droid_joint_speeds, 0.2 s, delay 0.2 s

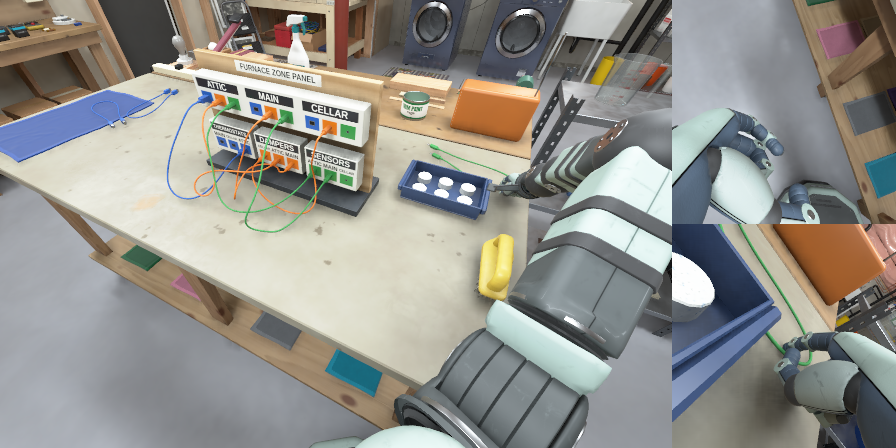R joints 167 55 -60 81 -1 1 -18, 296 -773 -3, 8 -14 -99, 50 -85 16, 0, tips 27 65 79, 24 93 102, 5 34 54, -8 31 49. L joints 165 28 -20 94 -16 -61 41, 459 327 169, -20 -79 -57, -58 -37 72, 20, tips 14 -17 90, 14 -62 91, 5 -37 62, -8 -34 55. Torso joints 650. Base. Head -37 46. Camera 116 -50 505, 55 -42 -72, -61 -79 0

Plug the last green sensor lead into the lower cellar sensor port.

[-0.06, -0.04, -0.01, -0.02, -0.05, -0.03, 0.06, 1.00, 0.000, 0.000, 0.000, 0.002, -0.005, 0.000, 0.000, 0.000, 0.000, 0.000, 0.000, 0.000, 0.00, 0.00, 0.00, 0.00, 0.00, 0.01, 0.00, 0.75, 0.000, 0.000, 0.000, 0.000, 0.000, 0.000, 0.000, 0.000, 0.000, 0.000, 0.000, 0.000, 0.002, 0.000, 0.000, 0.00, 0.00, 0.00]
